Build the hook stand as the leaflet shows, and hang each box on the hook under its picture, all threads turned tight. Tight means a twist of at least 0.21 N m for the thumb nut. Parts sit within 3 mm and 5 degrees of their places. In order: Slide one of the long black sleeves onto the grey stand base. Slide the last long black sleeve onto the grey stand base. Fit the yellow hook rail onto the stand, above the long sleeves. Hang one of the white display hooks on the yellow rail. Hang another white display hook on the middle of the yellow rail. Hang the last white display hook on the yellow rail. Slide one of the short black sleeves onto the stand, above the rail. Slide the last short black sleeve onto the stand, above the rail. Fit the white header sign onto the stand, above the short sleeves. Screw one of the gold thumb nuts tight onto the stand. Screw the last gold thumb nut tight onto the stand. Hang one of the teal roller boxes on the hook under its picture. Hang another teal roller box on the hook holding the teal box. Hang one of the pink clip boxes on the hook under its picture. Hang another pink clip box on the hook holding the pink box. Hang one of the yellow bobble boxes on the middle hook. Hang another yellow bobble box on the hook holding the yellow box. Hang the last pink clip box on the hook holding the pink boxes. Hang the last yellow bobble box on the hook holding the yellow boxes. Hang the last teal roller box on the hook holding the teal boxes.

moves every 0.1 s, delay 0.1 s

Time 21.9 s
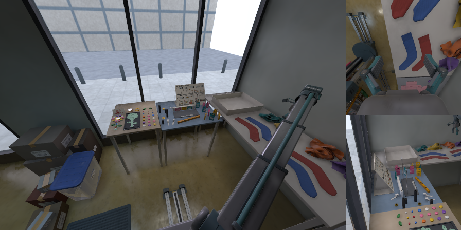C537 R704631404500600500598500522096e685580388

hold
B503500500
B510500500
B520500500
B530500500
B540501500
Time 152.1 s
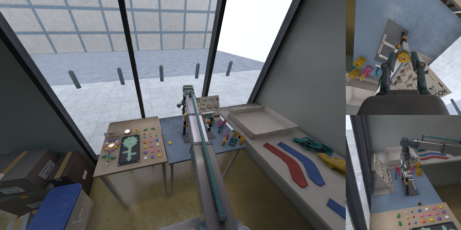C537 R529649456500600500423500564039e530597431

R500500500500518500500
R500500500500554500500
R500500500500571500500
R500500500500576500500
R500500500500578500500
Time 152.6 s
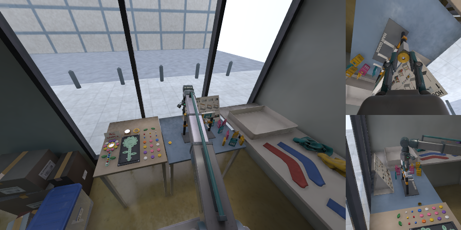C537 R529649456500600500434500575029e530597431

R500500500500578500500
R500500500500578500500
R500500500500578500500
R500500500500578500500
R500500500500579500500
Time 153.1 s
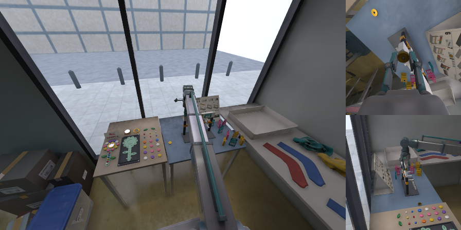C537 R529649456500600500537500593028e530597431

R500500500500579500500
R500500500500579500500
R500500500500578500500
R500500500500578500500
R500500500500578500500
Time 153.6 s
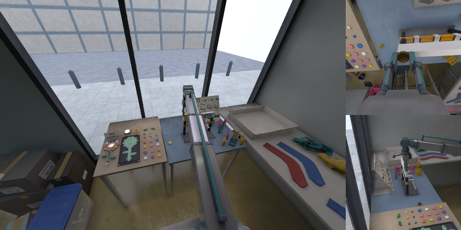C537 R529649456500600500600500508028e530597431

R500500500500578500500
R500500500500579500500
R500500500500579500500
R500500500500579500500
R500500500500578500500
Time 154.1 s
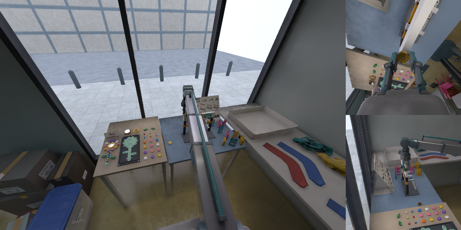C537 R529649456500600500551500414028e530597431

R500500500500578500500
R500500500500578500500
R500500500500578500500
R500500500500579500500
R500500500500575500500
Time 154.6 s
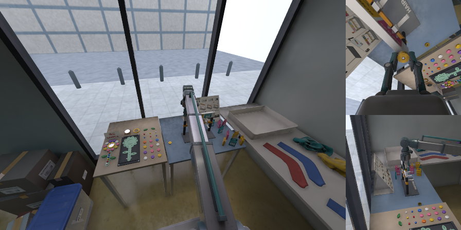C537 R529649456500600500447500415028e530597431

R500500500500554500500
R500500500500530500500
hold
hold
hold
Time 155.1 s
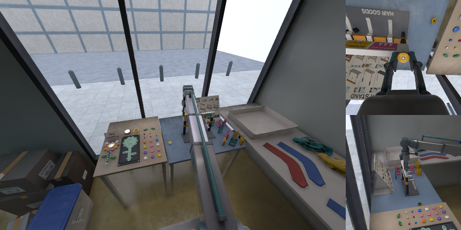C537 R529649456500600500405500469028e530597431

hold
R500500500500476500511
R500500500500451500500
R500499500500432500500
R500499500500425500500
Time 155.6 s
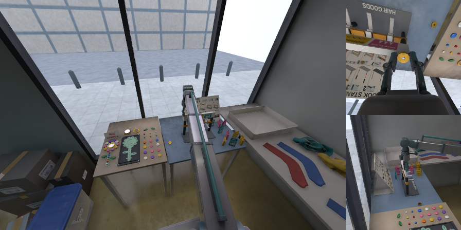C537 R529650456500600500413500450038e530597431

R500500500500423500500
R500500500500422500500
R500500500500421500500
R500500500500421500500
R500500500500422500500
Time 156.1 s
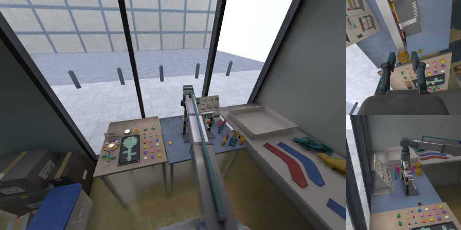C537 R529649456500600500503500400039e530597431

R500500500500422500500
R501500500500422500500
R501500500500422500500
R500500500500422500500
R500500500500422500500
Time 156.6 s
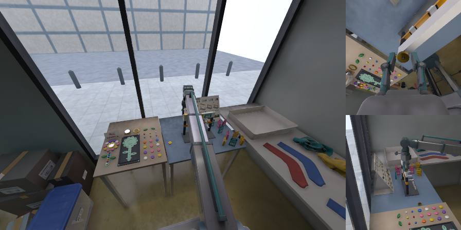C537 R529649456500600500591500458039e530597431

R500500500500421500500
R500500500500421500500
R500500500500421500500
R500500500500422500500
R500500500500422500500
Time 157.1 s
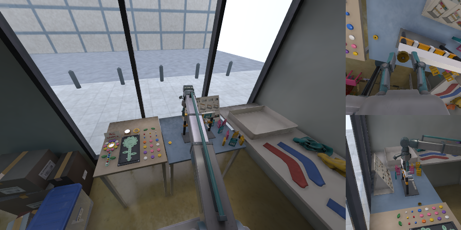C537 R529649456500600500578500563039e531597431

R500500500500422500500
R500500500500422500500
R500500500501422500500
R500500500501422500500
R500500500501421500500
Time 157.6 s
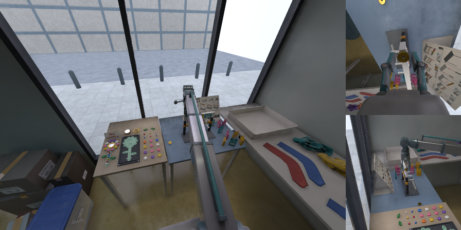C537 R529649456500600500479500598039e530597431

R500500500500421500500
R500500500500429500461
R500500500500466500500
R500500500500509500500
R500500500500541500500
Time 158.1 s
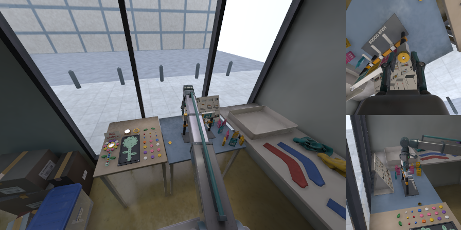C537 R529649456500600500407500537034e530597431

R500500500500556500500
R500500500500561500500
R500500500500562500500
R500500500500562500500
R500500500500562500500
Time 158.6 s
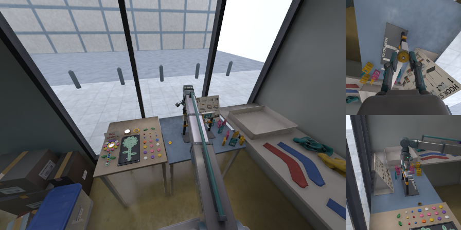C537 R529649456500600500453500588028e530597431

R500500500500562500500
R500500500500563500500
R500500500500563500500
R500500500500563500500
R500500500500562500500
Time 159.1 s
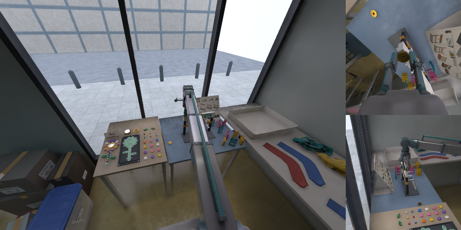C537 R529649456500600500538500592028e530597431

R500500500500562500500
R500500500500562500500
R500500500500563500500
R500500500500563500500
R500500500500563500500
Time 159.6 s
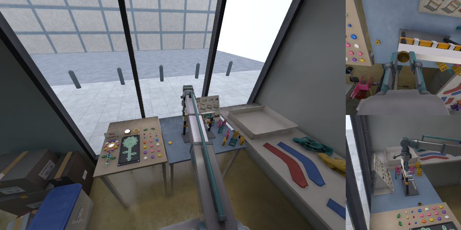C537 R529649455500600500596500529028e530597431

R500500500500562500500
R500500500500562500500
R500500500500562500500
R500500500500563500500
R501500500500563500500
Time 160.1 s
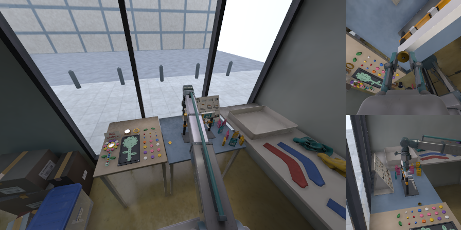C537 R529649456500600500583500445028e530597431

R501500500500563500500
R501500500500562500500
R500500500500562500500
R500500500500562500500
R500500500500563500500
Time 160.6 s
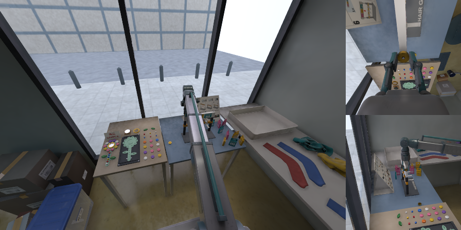C537 R529649456500600500510500401028e530597431

R501500500500563500500
R501500500500560500500
R500500500500492500500
hold
hold
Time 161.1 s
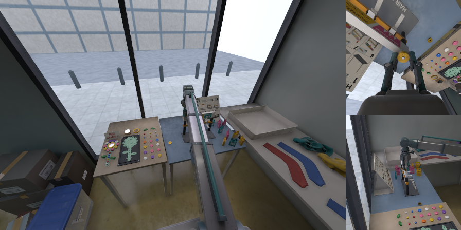C537 R529650456500600500441500419028e530597431

hold
hold
R500500500500508500500
R500500500500519500500
R500500500500520500500
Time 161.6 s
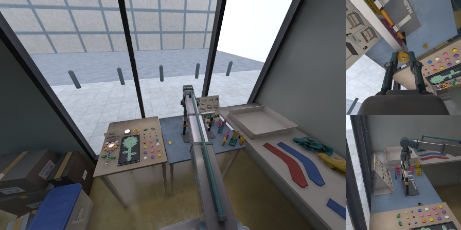C537 R529650456500600500463500407027e530597431

hold
hold
hold
R500500500
hold
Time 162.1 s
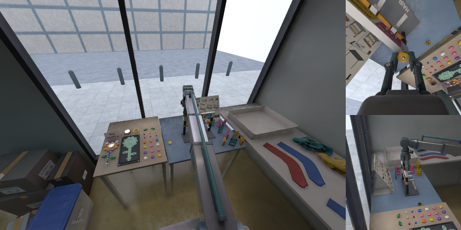C537 R529650456500600500449500414027e530597431

R500500500500503500513
hold
hold
hold
hold
hold
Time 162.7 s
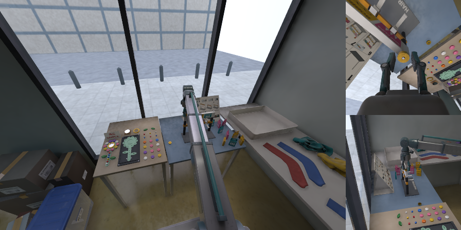C537 R529650456500600500448500415040e530597431

R500493500
R499481500500499500500
R496475497500490501505
R491477493501477502500
R486485489501465502500
